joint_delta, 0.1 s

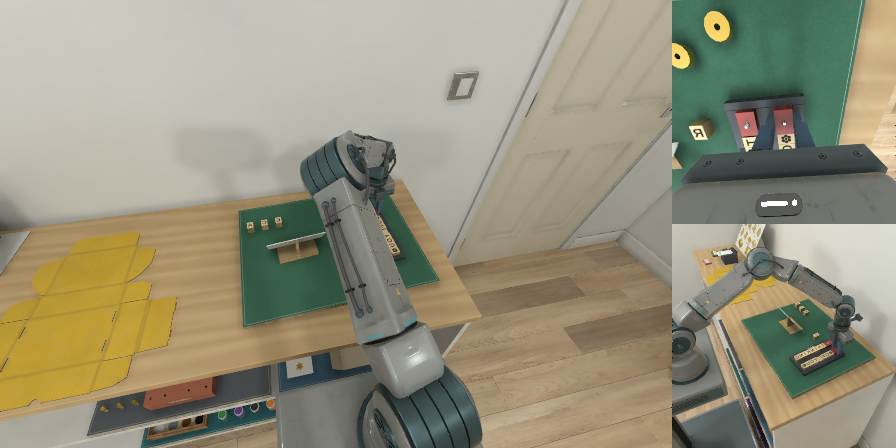R joints -13 61 -45 77 44 60 -44, 666 -132 48, 0 -2 -100, 9 -100 2, 25. Torso joints 507. Base. Camera 2 133 719, 68 -14 -72, -20 -98 0

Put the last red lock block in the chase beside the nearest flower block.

R509502508496506501495490 B500500500
